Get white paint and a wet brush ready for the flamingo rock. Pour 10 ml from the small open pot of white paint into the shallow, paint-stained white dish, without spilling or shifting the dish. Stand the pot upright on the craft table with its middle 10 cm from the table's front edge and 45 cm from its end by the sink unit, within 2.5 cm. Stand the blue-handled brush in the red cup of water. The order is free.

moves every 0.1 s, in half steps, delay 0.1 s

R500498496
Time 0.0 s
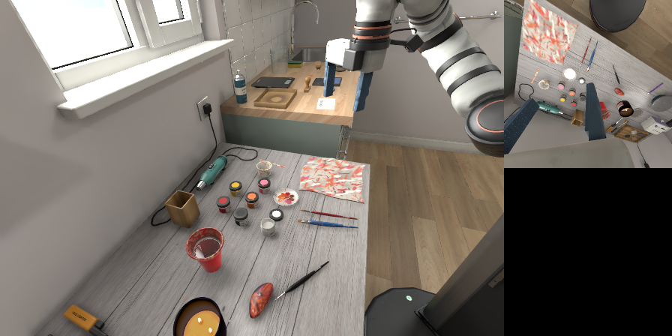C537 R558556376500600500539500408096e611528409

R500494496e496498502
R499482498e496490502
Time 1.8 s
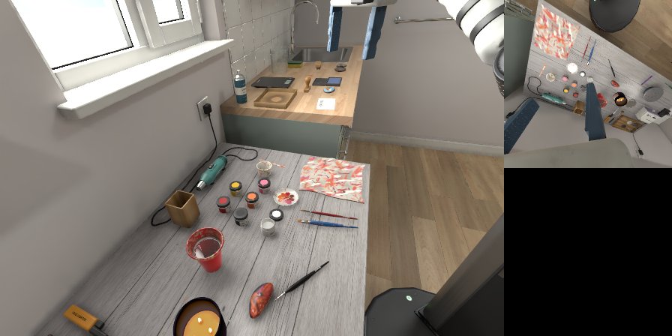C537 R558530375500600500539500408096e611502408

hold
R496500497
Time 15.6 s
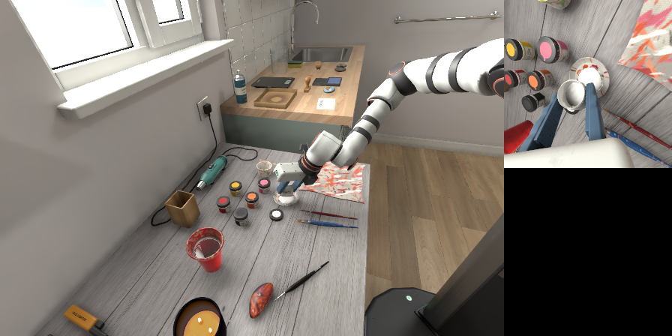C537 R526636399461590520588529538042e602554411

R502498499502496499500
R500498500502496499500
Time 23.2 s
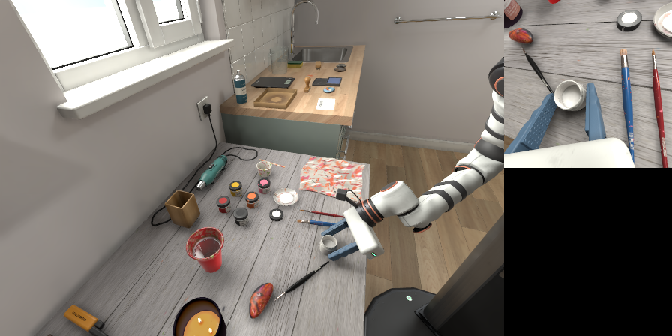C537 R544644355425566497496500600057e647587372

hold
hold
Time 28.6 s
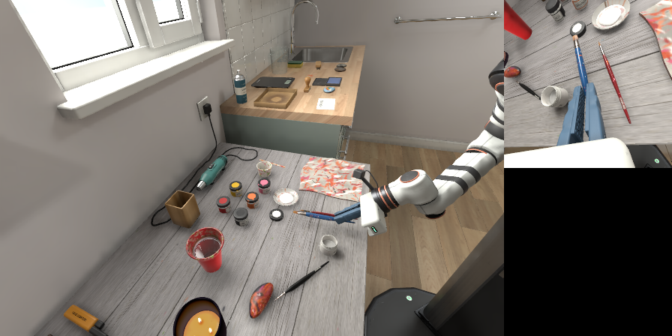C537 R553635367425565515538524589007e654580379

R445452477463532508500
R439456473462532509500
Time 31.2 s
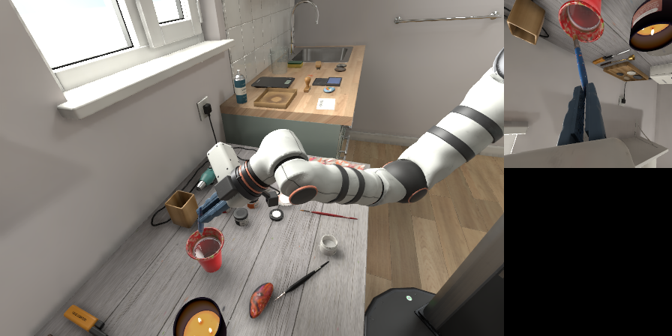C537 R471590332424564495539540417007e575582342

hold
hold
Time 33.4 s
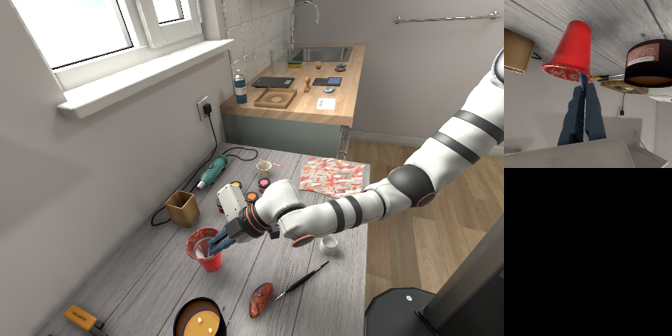C537 R472617332424564495539539417007e580586343

hold
R504496500
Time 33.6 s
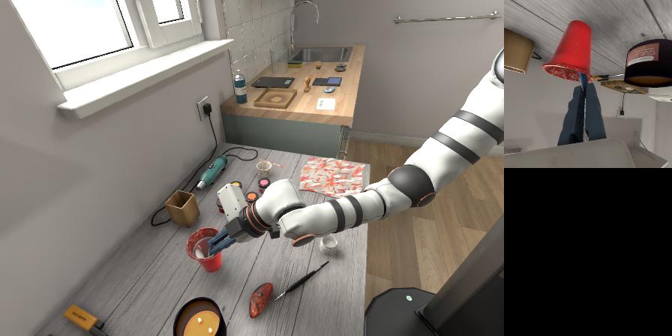C537 R472617332424564495539539417007e581587344

hold
hold
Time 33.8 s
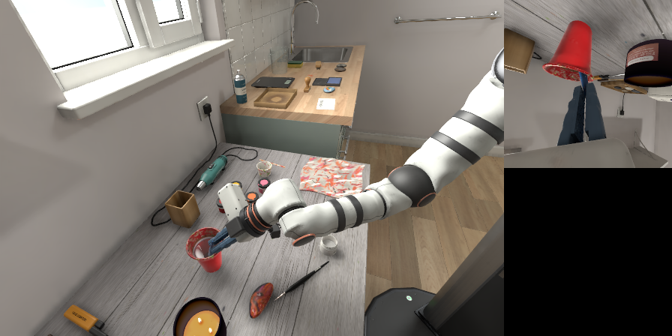C537 R472617332424564495539539417007e581587344

R502498499500500500514
hold
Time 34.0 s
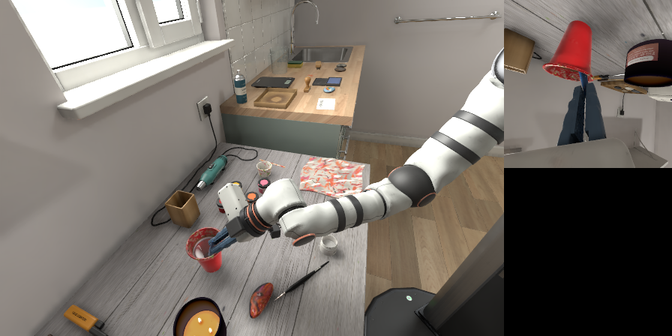C537 R472617332424564495539539417007e581587344

hold
hold
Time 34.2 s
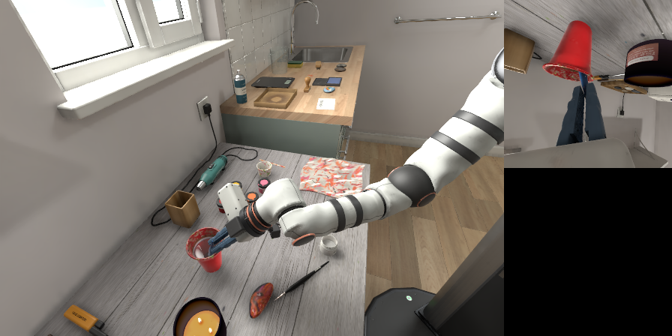C537 R472617332424564495539539417021e581587344

hold
R509494500
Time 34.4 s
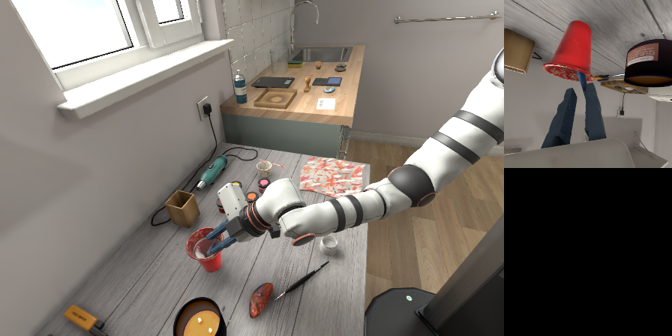C537 R472617332424564495539539417021e581587344

R516486501
R525476500
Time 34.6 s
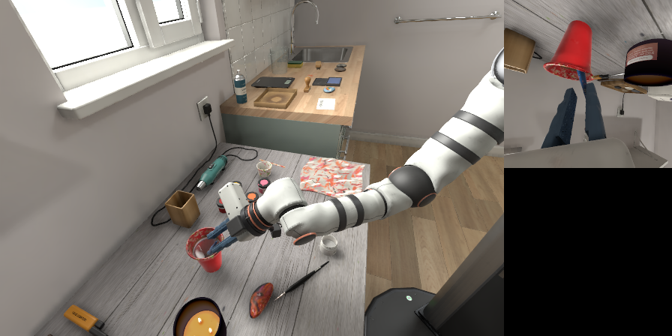C537 R474616332424564495539539417021e582588344

R532466501500500500507
R537452501
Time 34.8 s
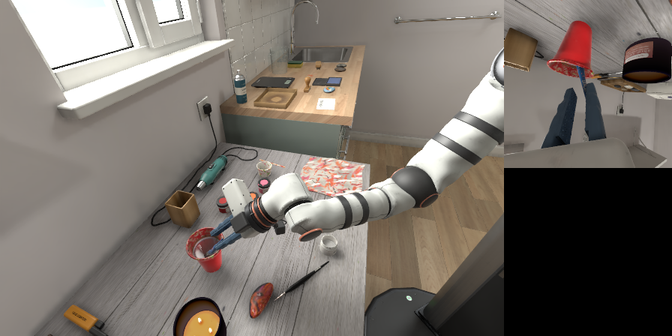C537 R477612332423564495539539417021e584589345

R539436502500500500528
R537430501
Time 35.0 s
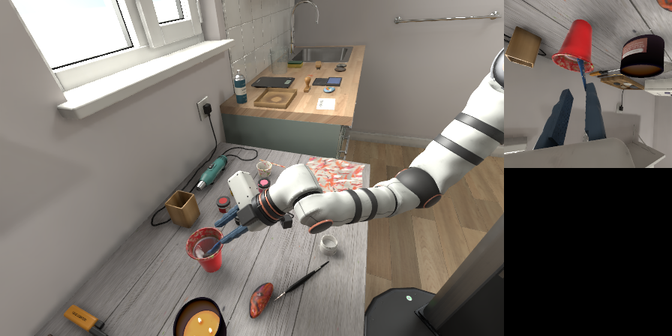C537 R481605333423564495538539416044e587590346

R532436501502500499507
R523452501
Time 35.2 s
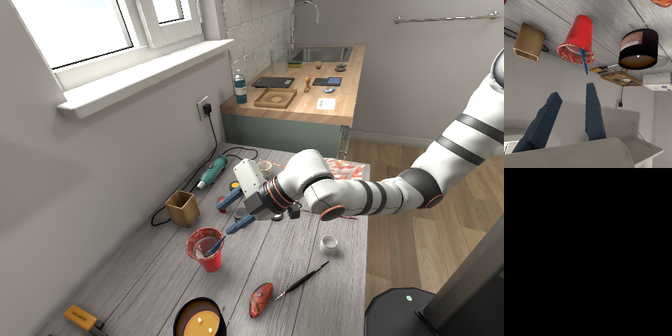C537 R485598333423564495538540417051e587591346

R513468500
R506484499
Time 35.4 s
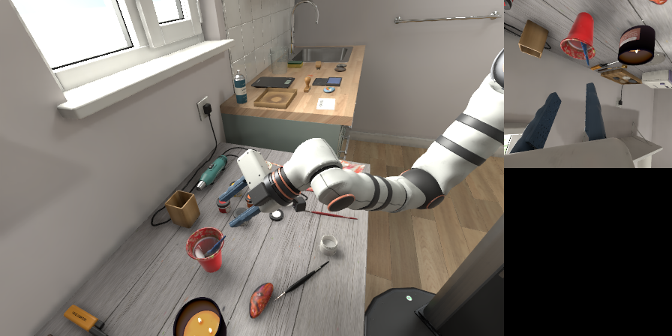C537 R486594333423564495539540417051e587591345

hold
R502498499
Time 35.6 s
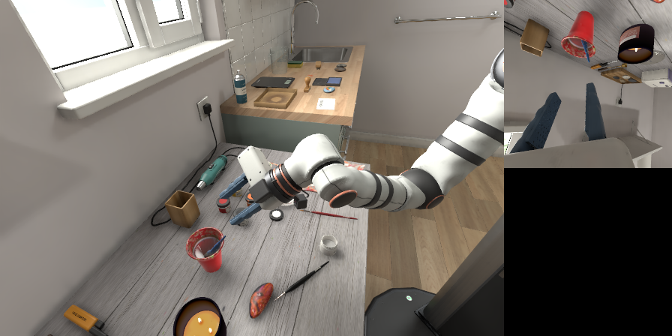C537 R486594333424564495539540417051e587591345

hold
hold
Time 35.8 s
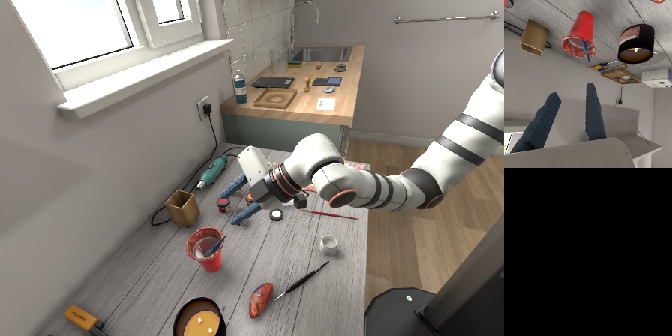C537 R486594333424564495539540417051e587591345

hold
hold
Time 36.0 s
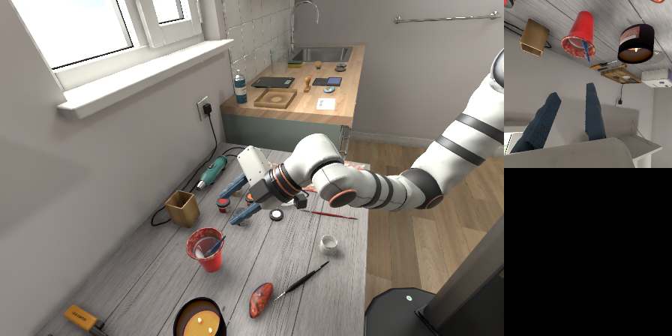C537 R486594333424564495539540417051e587590345

hold
hold
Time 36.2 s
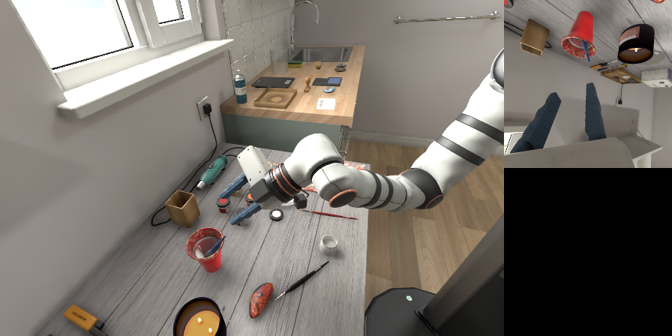C537 R486594333424564495539540417051e587590345

hold
hold
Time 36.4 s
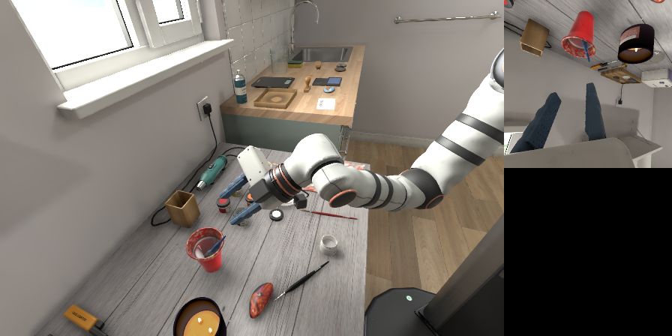C537 R486594333424564495539540417051e587590345

hold
hold
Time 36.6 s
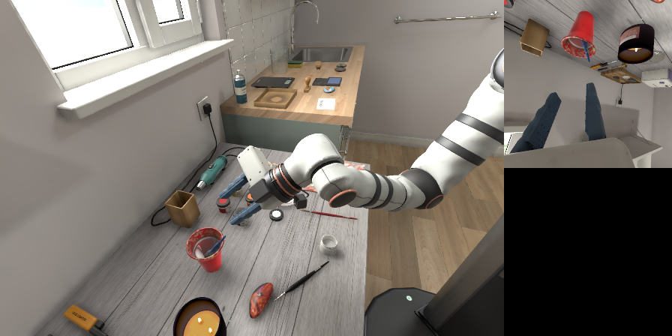C537 R486594333424564495539540417051e587590345

hold
hold
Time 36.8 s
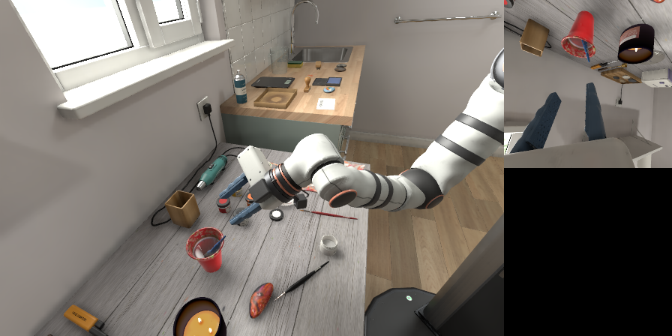C537 R486594333424564495539540417051e587590345

hold
hold
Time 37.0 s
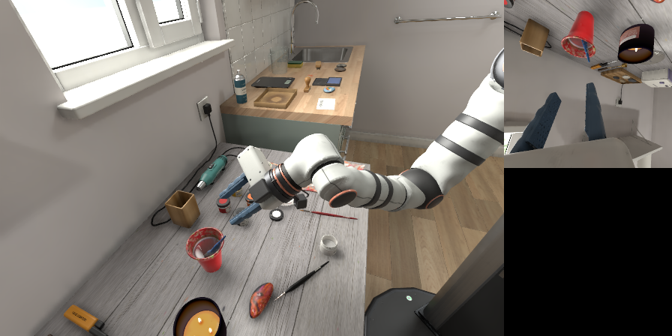C537 R486594333424564495539540417051e587590345

done
